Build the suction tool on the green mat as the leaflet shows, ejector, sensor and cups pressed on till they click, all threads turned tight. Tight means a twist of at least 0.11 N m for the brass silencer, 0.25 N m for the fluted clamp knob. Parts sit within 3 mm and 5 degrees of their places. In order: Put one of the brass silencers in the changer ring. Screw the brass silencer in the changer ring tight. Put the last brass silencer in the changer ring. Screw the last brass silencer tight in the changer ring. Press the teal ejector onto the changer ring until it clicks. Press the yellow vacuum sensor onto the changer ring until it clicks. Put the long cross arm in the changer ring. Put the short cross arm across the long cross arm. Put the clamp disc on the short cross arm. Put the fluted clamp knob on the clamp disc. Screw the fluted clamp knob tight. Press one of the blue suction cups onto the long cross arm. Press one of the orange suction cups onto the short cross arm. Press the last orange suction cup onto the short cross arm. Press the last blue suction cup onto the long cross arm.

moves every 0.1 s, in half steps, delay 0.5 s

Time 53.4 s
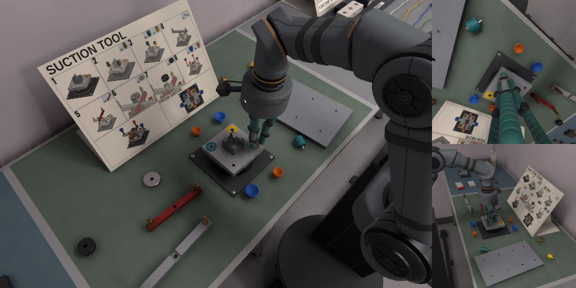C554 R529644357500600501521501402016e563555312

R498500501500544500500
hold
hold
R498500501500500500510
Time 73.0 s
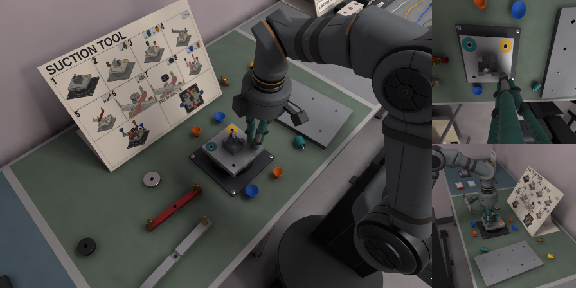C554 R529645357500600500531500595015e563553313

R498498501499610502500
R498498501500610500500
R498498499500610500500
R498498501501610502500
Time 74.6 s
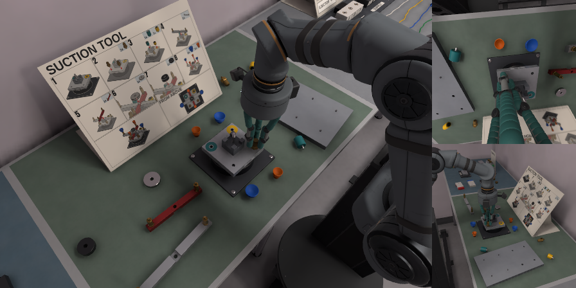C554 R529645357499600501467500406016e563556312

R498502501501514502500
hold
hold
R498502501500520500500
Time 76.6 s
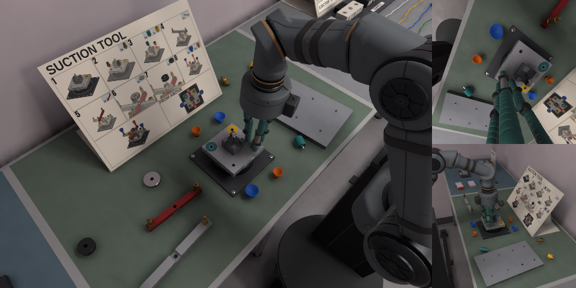C554 R528645357499600500413500451023e563556312

R500472506501498502500
R497466518501496502500
R494470539501492504500
R490480561502486506518
R488496582503480510500
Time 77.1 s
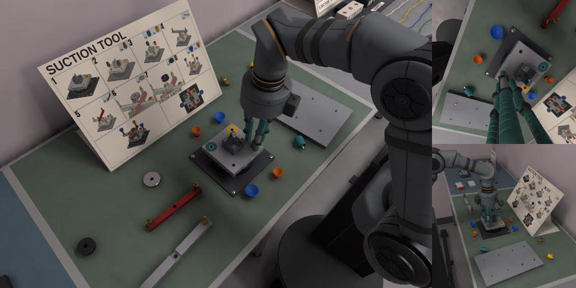C554 R528643357499600501413500451023e563555312

R486506596503478512500
R483510602504476513500
R481510603506476513500
R483510602508476514500
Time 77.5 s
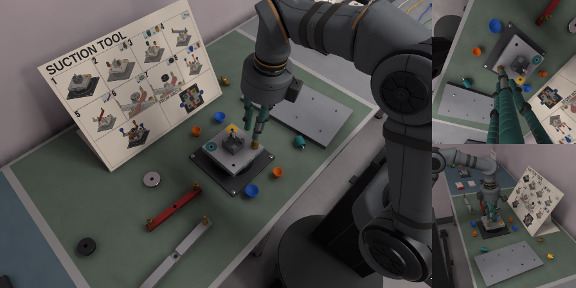C554 R527637367496600502417497444028e562555316

R483510602508476514500
R484510604508476514500
R482512605508478514500
R483512602510478514500
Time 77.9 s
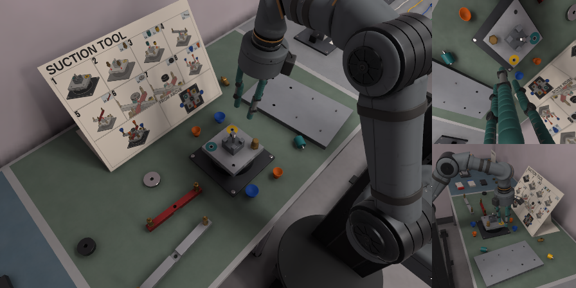C554 R523638386488599502427493432041e559560332

R484512596510478512500
R486520581507482510500
R487528564507486510500
R490534538506492507500e499532527
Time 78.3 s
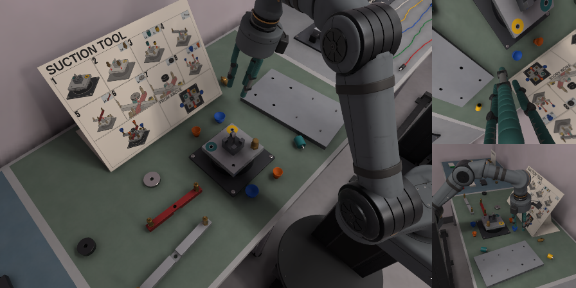C554 R519641411477597504443490418041e557567351

R495534518e497526511
R495528504503500503500e498520501
R496520501e499510498
R498510501
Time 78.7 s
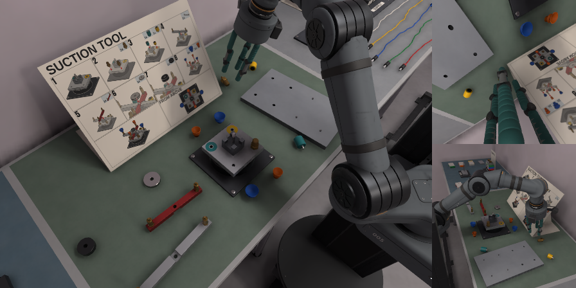C554 R517646427471596505455491411041e556574366

R500504500500500500500
hold
hold
hold
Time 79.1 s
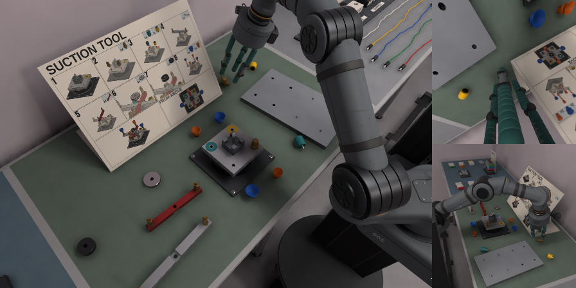C554 R516650428469595506456491411041e556578368

R498506501500500500486
R496514501500498500500
R496526501
R494532502499498498500
R495532504499498498500
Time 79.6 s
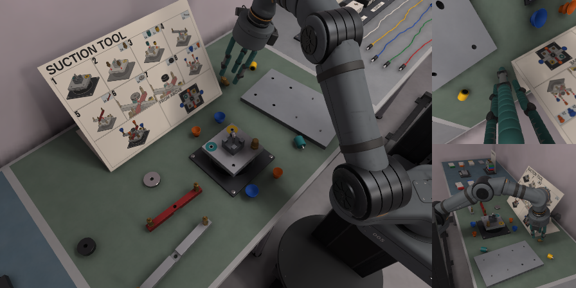C554 R516651428469595506456491411041e556578368

R494528502
R496520501
R496512499
R498506501
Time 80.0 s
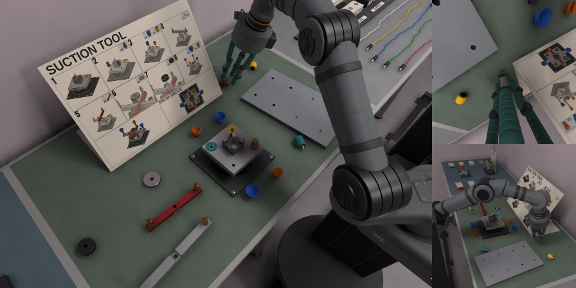C554 R515656428470595505457491410027e555581369

hold
R500500500502500499473
hold
hold
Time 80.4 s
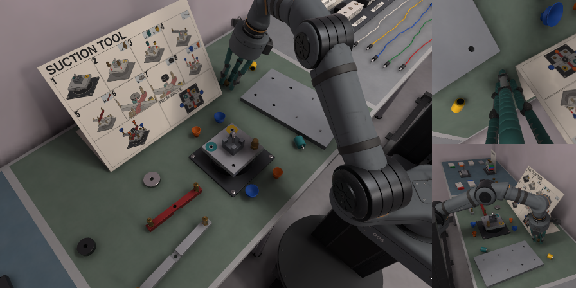C554 R514660429470595504458491410027e554583370

hold
hold
hold
hold
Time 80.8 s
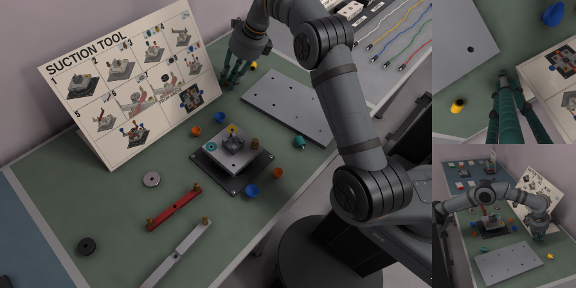C554 R514661428471595505458492410022e554583369

hold
hold
hold
R500494500
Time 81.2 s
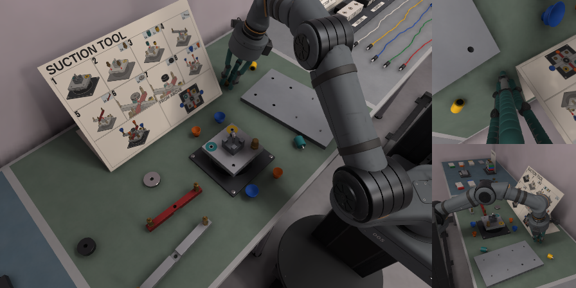C554 R514661429470595505458492410020e554583369

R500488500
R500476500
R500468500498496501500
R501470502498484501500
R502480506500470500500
